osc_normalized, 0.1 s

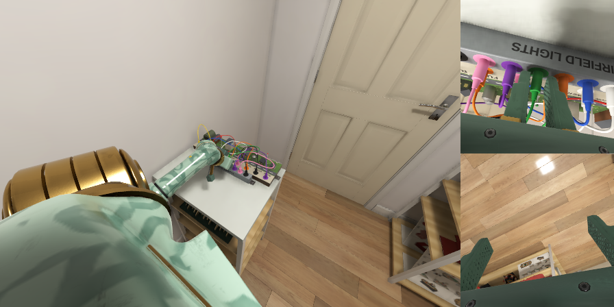R 294 -398 420, 0 0 -100, 0 100 0, 110. L 442 496 55, 59 16 -79, -26 96 -1, 18. Base. Head 50 42. Camera 95 65 621, 48 57 -67, 77 -64 0

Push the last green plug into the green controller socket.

[0.000, 0.000, 0.000, 0.000, 0.000, 0.000, -1.00, 0.000, 0.000, 0.000, 0.000, 0.000, 0.000, 0.53, 0.000, 0.000, 0.000, 0.000, 0.000]
